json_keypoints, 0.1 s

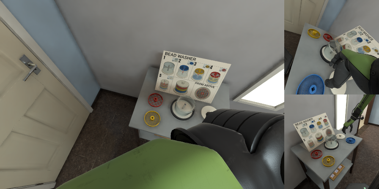R 140 -494 127, -5 -6 -100, 97 25 -7, 45, tips 15 17 124, 23 77 125, 6 77 125, -10 40 66. Base. Camera 109 -28 885, 44 -20 -88, -42 -91 0
{"arm": {"points": [146.0, -487.8, 246.7, 108.3, -502.7, 129.1, 171.1, -486.3, 124.9], "thumb": [15.2, 16.7, 124.1], "index": [23.5, 76.6, 125.4], "middle": [6.0, 76.9, 125.0], "ring": [-10.1, 40.4, 66.0]}, "base": [0.0, 0.0, 0.000]}

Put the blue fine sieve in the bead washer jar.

{"arm": {"points": [134.0, -496.2, 237.9, 92.5, -500.3, 120.8, 156.8, -492.3, 115.7], "thumb": [15.3, 17.3, 124.2], "index": [23.6, 76.0, 125.5], "middle": [6.0, 76.3, 125.2], "ring": [-10.1, 40.4, 66.3]}, "base": [0.1, 0.0, 0.000]}
